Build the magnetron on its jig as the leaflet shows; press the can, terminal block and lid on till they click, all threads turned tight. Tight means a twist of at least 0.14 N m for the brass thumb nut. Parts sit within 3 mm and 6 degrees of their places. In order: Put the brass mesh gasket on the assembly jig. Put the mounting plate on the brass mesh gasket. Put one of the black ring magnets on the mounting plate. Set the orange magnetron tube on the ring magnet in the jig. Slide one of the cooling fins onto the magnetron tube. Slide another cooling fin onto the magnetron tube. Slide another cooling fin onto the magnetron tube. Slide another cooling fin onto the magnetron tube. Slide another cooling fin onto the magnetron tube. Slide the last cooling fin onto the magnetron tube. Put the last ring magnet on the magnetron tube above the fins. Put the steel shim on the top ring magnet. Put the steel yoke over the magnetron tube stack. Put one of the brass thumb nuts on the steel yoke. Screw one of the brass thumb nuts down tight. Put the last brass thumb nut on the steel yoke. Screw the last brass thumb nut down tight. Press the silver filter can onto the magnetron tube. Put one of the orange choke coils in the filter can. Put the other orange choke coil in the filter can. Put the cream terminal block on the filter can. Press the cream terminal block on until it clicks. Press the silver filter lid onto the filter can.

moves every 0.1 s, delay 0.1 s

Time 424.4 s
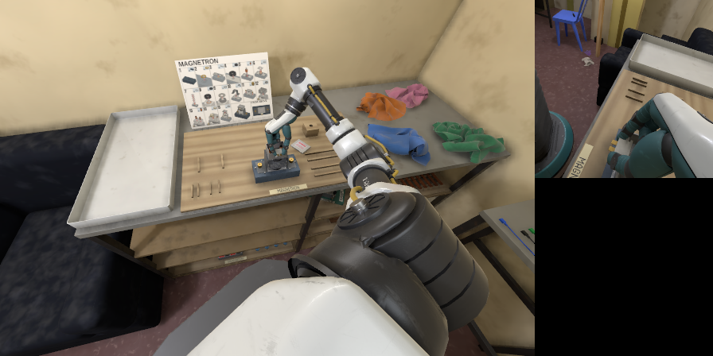C553 R513627379506592460402498481007t518530624i516559625m507545563r490543555l478542551e562594333 E459553

hold
hold
R500500499498498500500
R500499499497496501500
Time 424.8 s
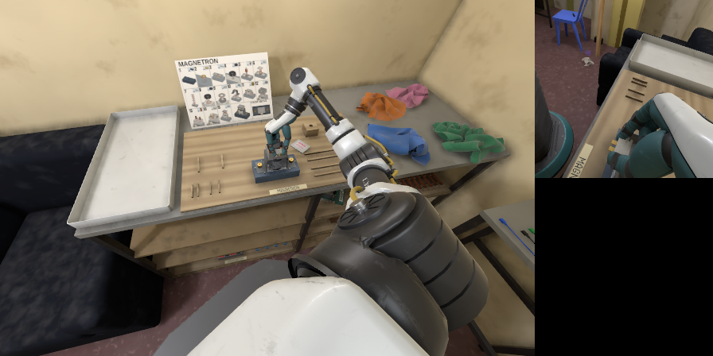C553 R513627379506592460402498481007t518530624i516559626m507545563r490543555l478542551e562594333 E459553

R500499499497496501500
R500499499497496501500
R500500499497497501500
R500502499
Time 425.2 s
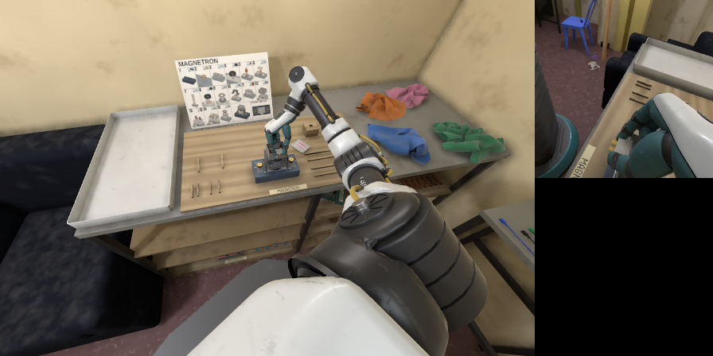C553 R513627379507590457403496476007t518530624i516559625m507545563r490543555l478542551e557594334 E459553

R500504499t501535484i507465480
R500507499
R500510499
R500511499
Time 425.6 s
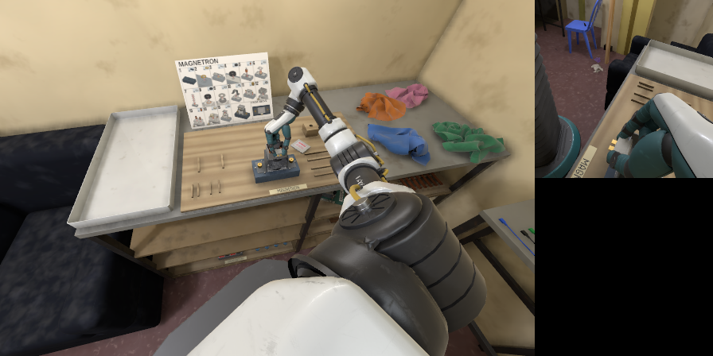C553 R513629379507589456403495475007t518530624i516559626m507545563r490543555l478542551e556595335 E459553

R500505499
hold
hold
Rt500534485i508464480
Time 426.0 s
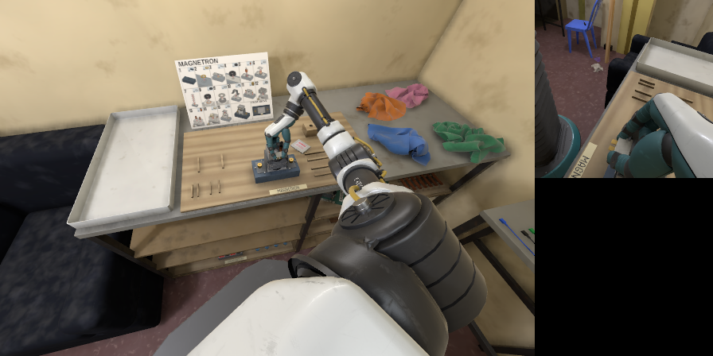C553 R513631379507589456403495475007t518530624i516559625m507545563r490543555l478542551e556596334 E459553

Rt498527490i506470485
hold
Rt499531487i507467482
Rt500535484i508464479
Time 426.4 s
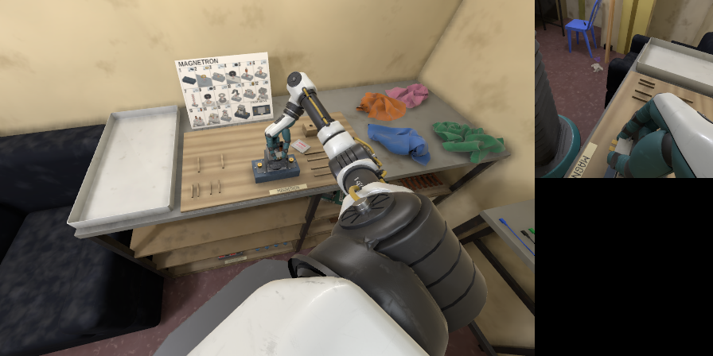C553 R513631379507589456403495475007t518530624i516559625m507545563r490543555l478542551e556596334 E459553

hold
Rt500535485
hold
Rt499522493i504477490
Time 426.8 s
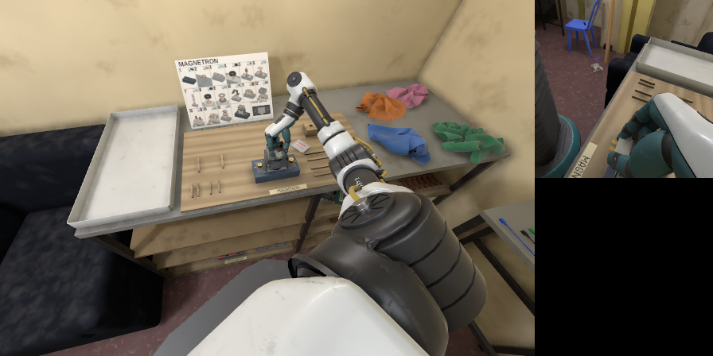C553 R513631379507589456403495475007t518530624i516559625m507545563r490543555l478542551e556596334 E459553

Rt500504499i501496499
Rt500498500i499502500
Rt500497500i498504500
Rt498493499i498508499m500500502r500499501l500499501
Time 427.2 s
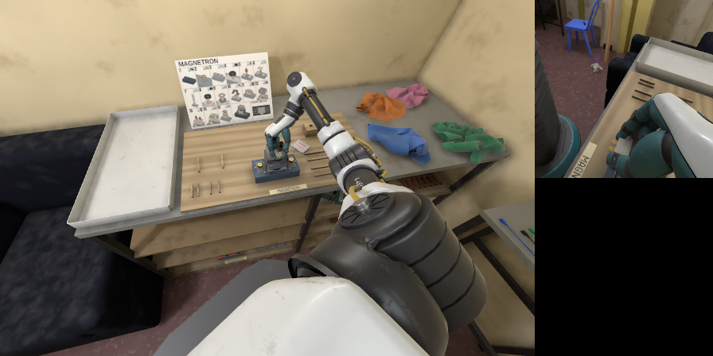C553 R513631379507589456403495475009t519529625i516561626m507545563r490543555l478542551e556596334 E459553

Rt497492500i499509499r500499502
Rt496492500i499509499m500499507r500498506l501498505
Rt495494500i499507500m500500506r500499504l501499504
R499498499t494495500m500500506r500498507
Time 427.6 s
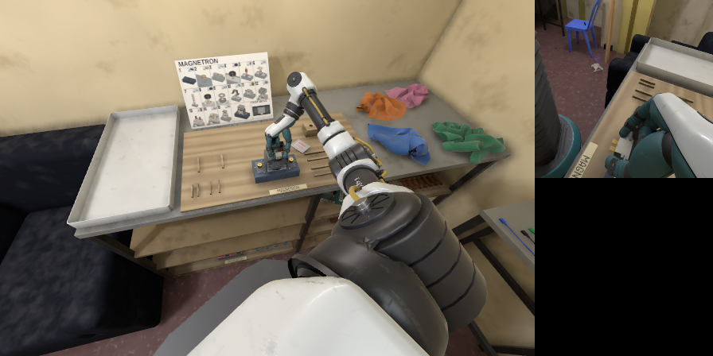C553 R513631379507589456403495475019t518523624i515570625m507544567r490542559l478540554e556596334 E459553

R499496499t496502500i500501500m500500506r500499506l501500505
R500491500t498516497i502486497m500499502r500499503l501500503
R500484500t501529491i504473492m500499498r500501498l501500500
R500479500501500502500t502535486i505467487r500500497
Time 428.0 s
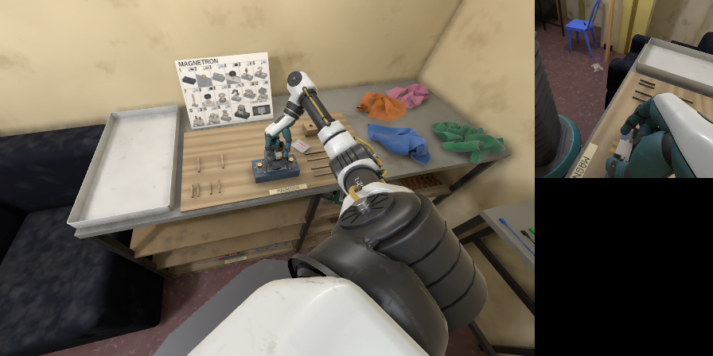C553 R513630379507589456403495475010t516529623i516566624m507544573r490540565l479539558e557595334 E459553

R500480500505501506500t502523491i503481493m500500497r500500497l501500497
R502484500508502510500t500513496i501489497m500500497r500500497
R503488500510503514500t497484504i497518506m500500502r500500502l500500502
R504491501511503515500r500501504l500500504
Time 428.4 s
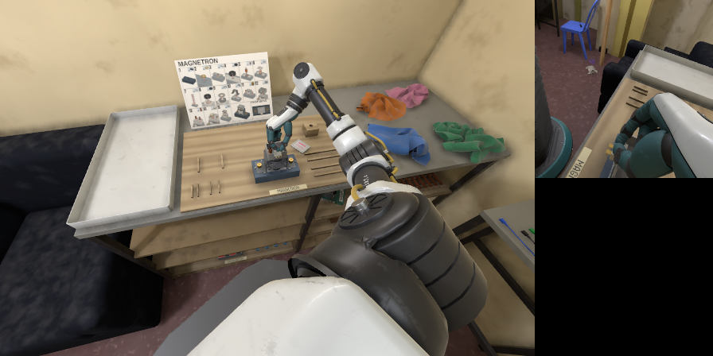C553 R513623380498593462404488476000t516541620i518552621m507543568r490540561l479540555e567590332 E459553

R504493501511503514500
R503494501510503513500t500493501m499500502r500500502l500500502
R502495501508503511500m499500502r500499501
R502496501507503509500m500500502
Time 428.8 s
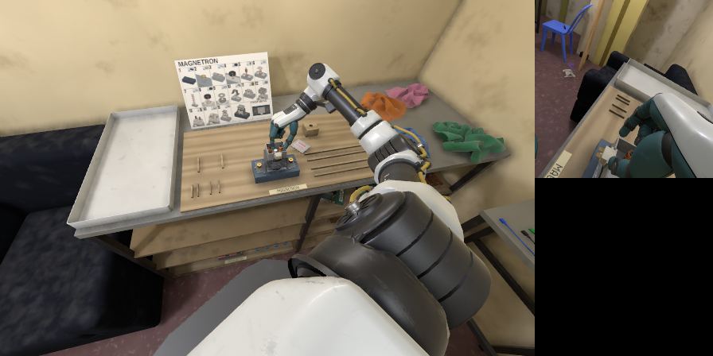C553 R514621381479595476406474477017t515525624i516569626m506543572r490541566l479539559e580582329 E459553

R501497500505502507500m500500502
R501497500503501504500
hold
hold
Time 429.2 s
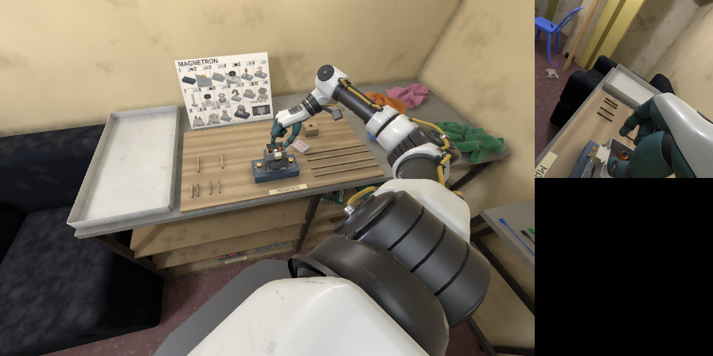C553 R514620382471594483408467477017t515524624i516569626m506543574r490540566l479539560e584578328 E459553

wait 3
Rt509505500i500504500m500500502
Rt536522494i500529498m499506525r500498510l500500502
Rt550541480i504556487m497544550r497519544l498504524
Rt542556464i507565473m497589539r492568552l490532544
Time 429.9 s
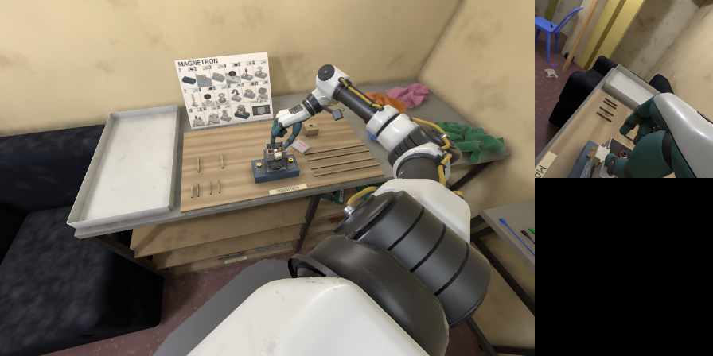C553 R514620382471594483408467478015t537534623i515585626m506544588r491538572l479539561e584578328 E459553

Rt508561455i509546473m497603503r492601523l483575529
Rt490544465i508522482m502572478r495584493l486575506
Rt490522481i505504496m502520488l488549487
Rt496506495i500491509m502499500l497516489
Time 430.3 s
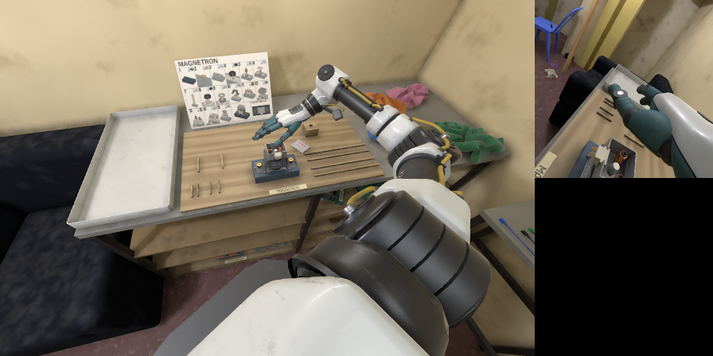C553 R514620382471594483408467478031t560600577i525643598m503649607r482635607l463611596e584578328 E459553

Rt499491506i493467524m500462519r501489508l498502498
Rt492475513i490437528m500422508r503443517l502470513
Rt480461512i493424518m501408475r506408490l512432502
Rt468453500i498440505m502433451r507417458l515426474
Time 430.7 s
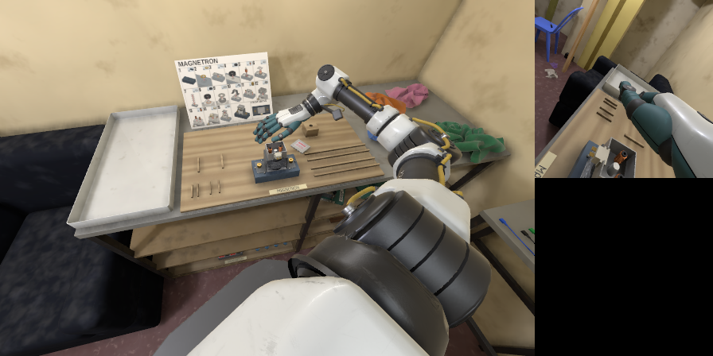C553 R514620382471594483408467478000t553588585i517599626m504591625r484605620l463602600e584578328 E459553

Rt473466495i500469498m502472457r503456447l510451459
Rt484479494r501490467l506484470
Ri500497499m501499494r500501490l504499487
Rt498498498i501496499r500500497l501500495
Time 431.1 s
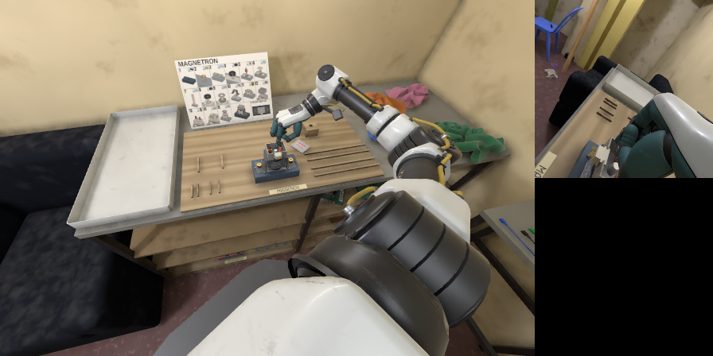C553 R514620382471594483408467478000t524547582i516554626m506544576r490540567l477538564e584578328 E459553

R499504498501500501500t498498499i501496499m500500499l500501496
R499511498i500497499
R499515498t498499500
R499514498
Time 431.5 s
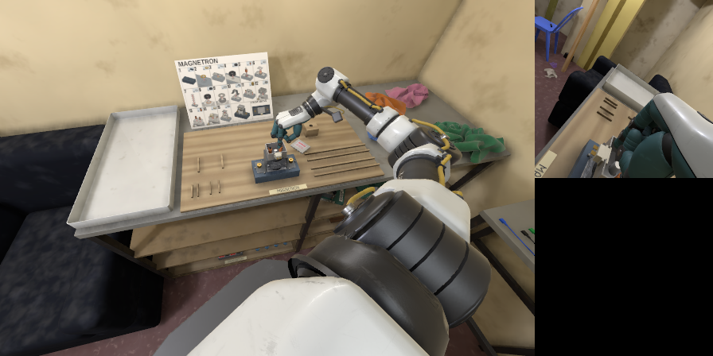C553 R514624382470594483408467477000t522545581i517548625m506544574r490540566l478539560e584580327 E459553

R499510498
R499507498
R499504499
R499504499
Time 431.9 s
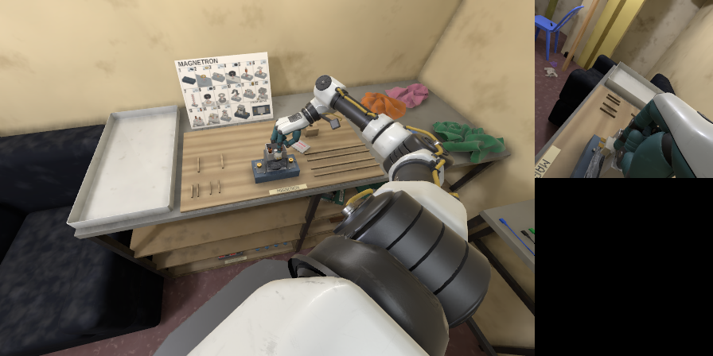C553 R514628382470594483408467477000t521545581i517548625m506544574r490540566l478539560e583582327 E459553

R499504499i500499500
R499507499
R498510498
R498513498
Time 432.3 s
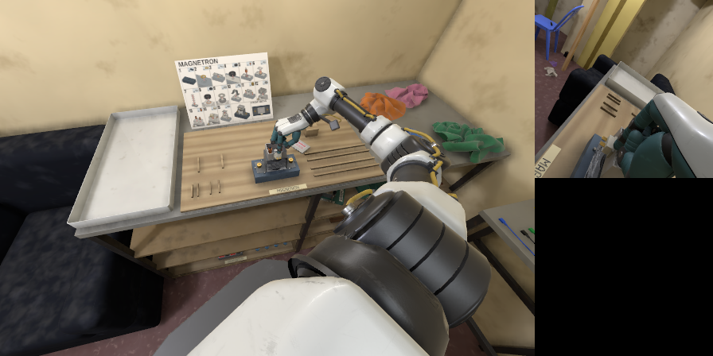C553 R514628382469594484409466477000t521544581i517547624m506544574r490540566l478539560e582583327 E459553

R498515498i500501500
R498516499i500502501
R498516498
R498517498
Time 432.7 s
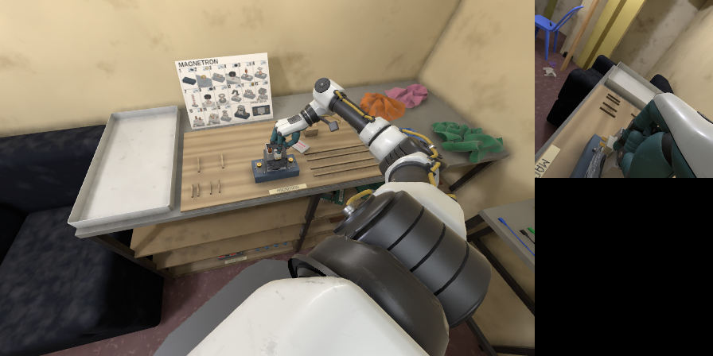C553 R514629383469594484409466477000t521544581i518546624m506544574r490540566l478539560e581584328 E459553

hold
Ri499503501
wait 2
R499514498i499504501
R499510499
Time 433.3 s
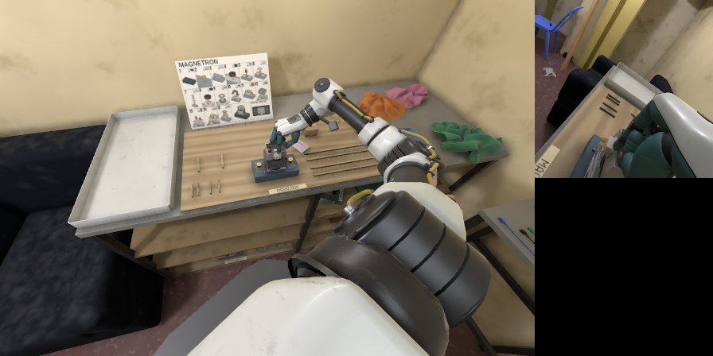C553 R514629383469594484409466477000t521544581i517547624m506544574r490540566l478539560e581584329 E459553

R499506499i499504501
R500501499i499503501
R500492499
R500481500i499505502
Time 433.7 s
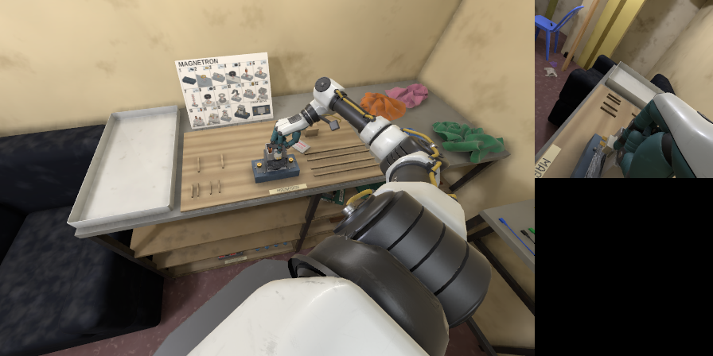C553 R514628382470594483409467477000t521544581i517548625m506544574r490540566l478539560e582583327 E459553

R499476500i499503501
R500478499i499500500
R499486498i500497499
R500493498
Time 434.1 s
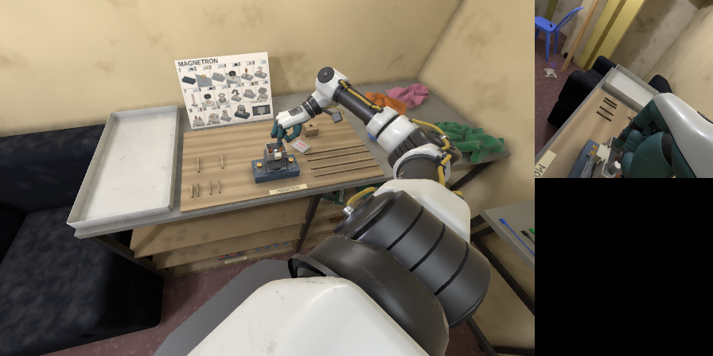C553 R514621382470594483408467477000t521544581i517549625m506544574r490540566l478539560e584577328 E459553

hold
hold
hold
Ri500502500
Rt499499513i499514503m500500508
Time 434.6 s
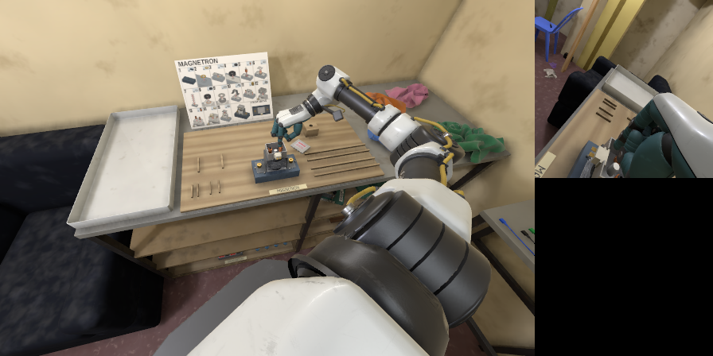C553 R514620382470594483408467477000t521544581i517548624m506544574r490540566l478539560e585577328 E459553

Rt497485535i500530505m499507528
Rt495458542i502546502m499534546l501500500
Rt495447529i507543497m500557541
Rt498461511i506528496m501555523
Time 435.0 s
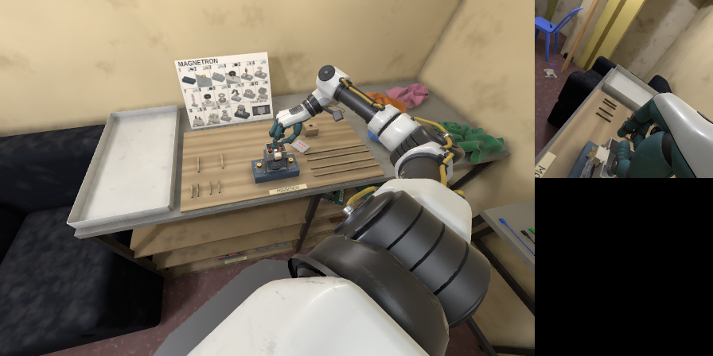C553 R514620382470594483408467477036t517521621i518585629m505560613r490540566l478539560e585577328 E459553

Rt499479499i504514496m501528505
Rt500491499i502507498m501513500
hold
hold
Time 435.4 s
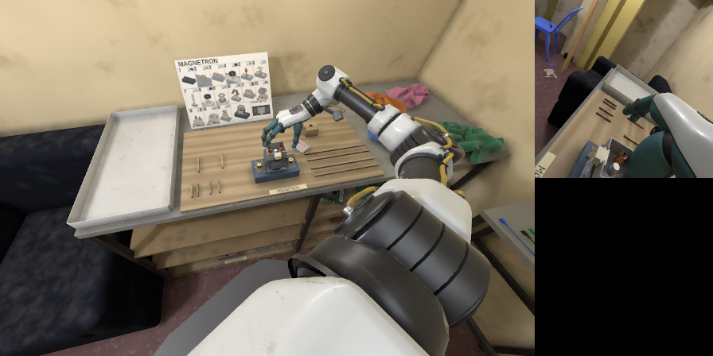C553 R514620382470594483408467477096t515489623i523606624m506603625r490540566l478539560e585577328 E459553

hold
R500487500500501499500t500511501i500491501m500491500
R501478503500503499500i500488501m500488500
R506484511501508498500t500508501i500494501
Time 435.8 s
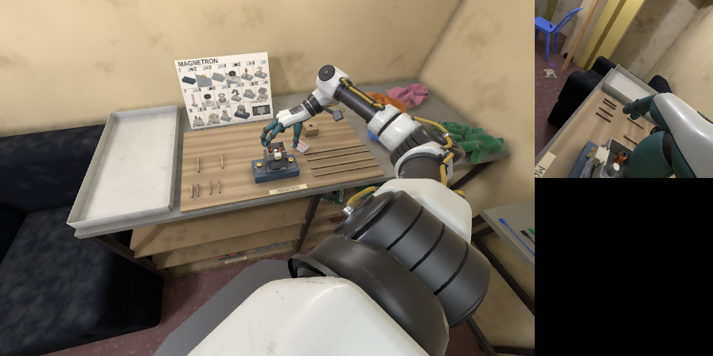C553 R515618382470594483408467478092t515493624i524600626m507601626r490540566l478539560e586574328 E459553

R510499520502514496500t500503500i500496500
R514511526502518495500t500505501m500499500
R514516528502519494500t500513501i500493500m500496500r500501498l501500498
R514517528502519494500t500503500i500501500m500498500r500501500l501500500
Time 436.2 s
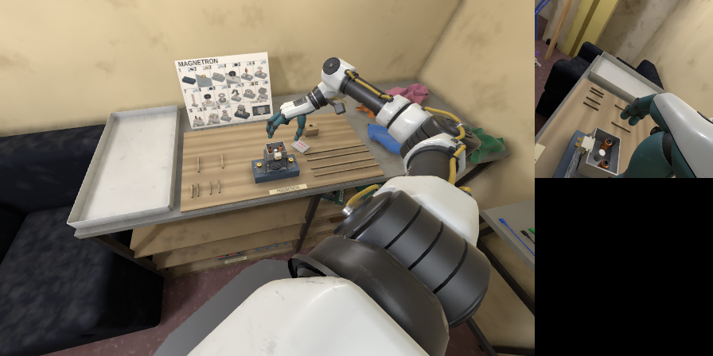C553 R519618391473596491404472496078t515501625i523593626m506594626r490540566l478539560e588571328 E459553

R514518527502520494500t500497500i500501500m500500499r500500501
R514517526501520494500t500493499m500502500l500500501
R515517526501519493500
R515517525501519493500
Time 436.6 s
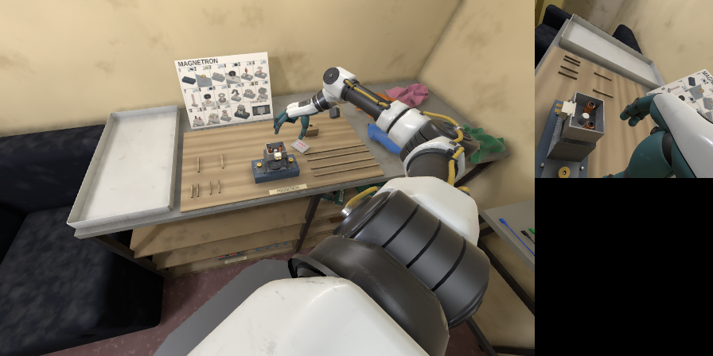C553 R525626403480598498404481521078t515501625i524594626m506594625r490540566l479539560e587575327 E459553

R516518524500519493500
R517518523500519494500
R517518522499519494500
R517518522499519493500
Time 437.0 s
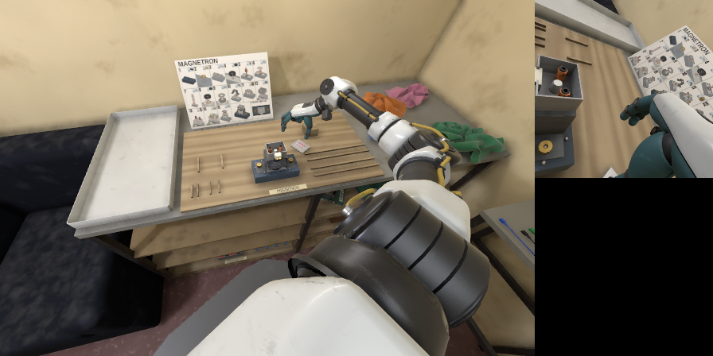C553 R533634413488599502412489545079t515500624i524594626m506594625r490540566l479539560e583582326 E459553

R516520521499519493500
R516524520499518494500
R514528517498515495500
R509531511498510496500
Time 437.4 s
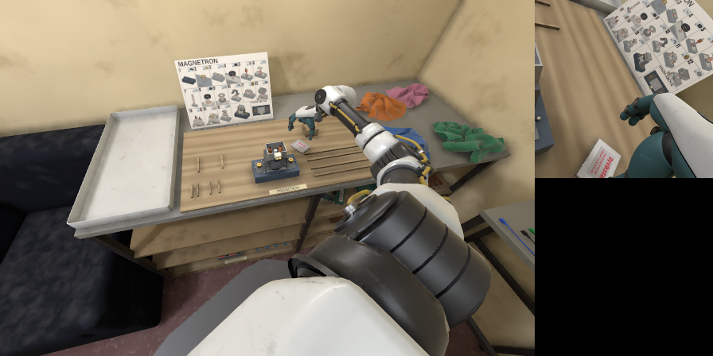C553 R540643422497600501425497566079t515500624i524594626m506594625r490540566l479539560e574591328 E459553

R504531504499506497500
R501525500
R500518499
R499508499
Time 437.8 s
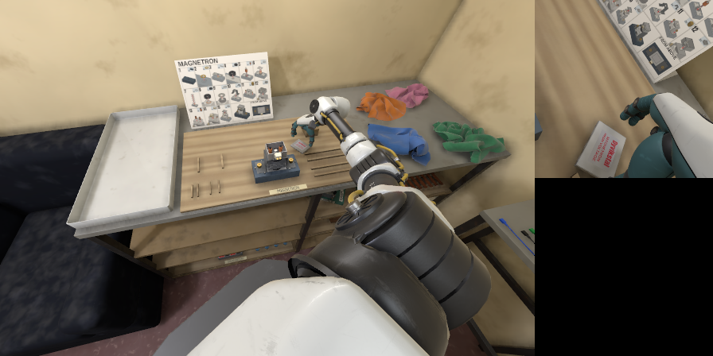C553 R542655424500600499431500572079t515500624i524594626m506594625r490540566l479539560e566596329 E459553

hold
hold
hold
hold
R502494500
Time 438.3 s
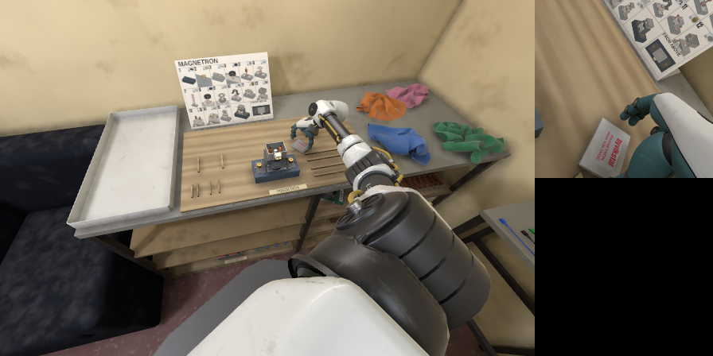C553 R542657424500600500431500572079t515500624i524594626m506594625r490540566l479539560e566596329 E459553

R505492502
R505495502
R502501501
R500502499
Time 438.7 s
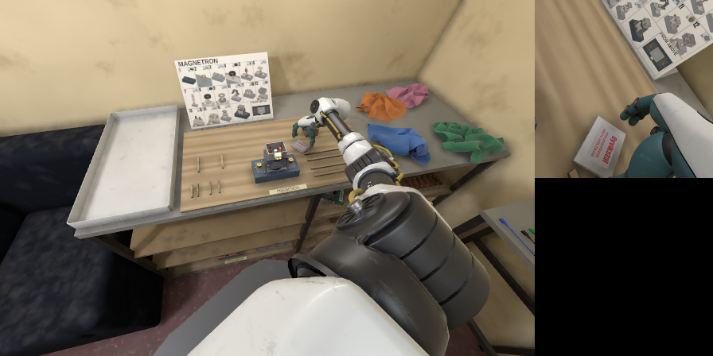C553 R544656425500600500431500572079t515500624i524594626m506594625r490540566l479539560e565595330 E459553

hold
R499499498
hold
hold
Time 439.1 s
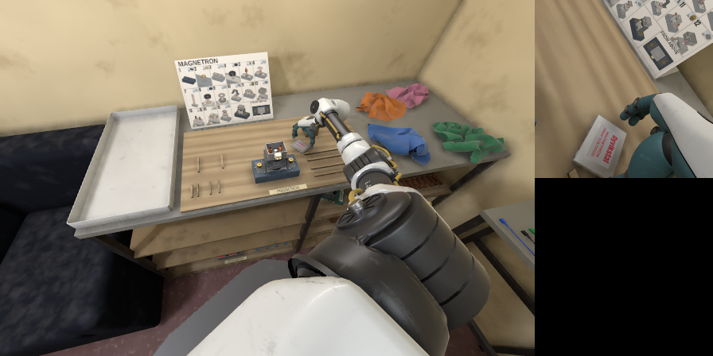C553 R543657425500600500431500572079t515500624i524594626m506594625r490540566l479539560e564595330 E459553

R500504498
R500510498
R499511497
R498506497501500500500
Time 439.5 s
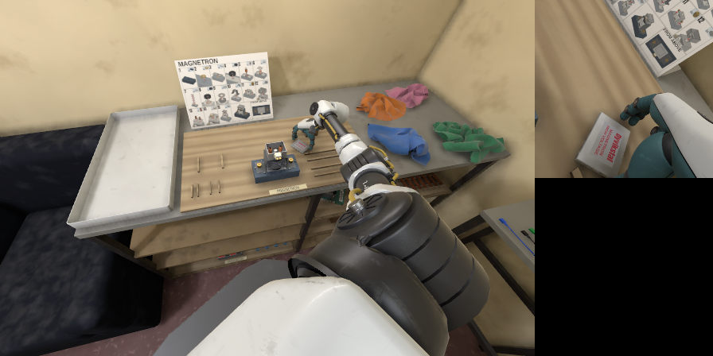C553 R544660425500600500431500572079t515500624i524594626m506594625r490540566l479539560e562596331 E459553

R497502496
R496500494
R496499494
R497499495
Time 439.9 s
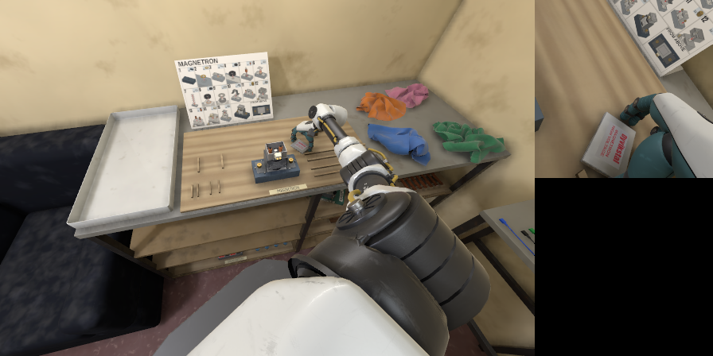C553 R542661424500600501431500572079t515500624i524594626m506594625r490540566l479539560e563597329 E459553

hold
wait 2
R499499498t500506500i500497500m500495500
hold
Ri500497500
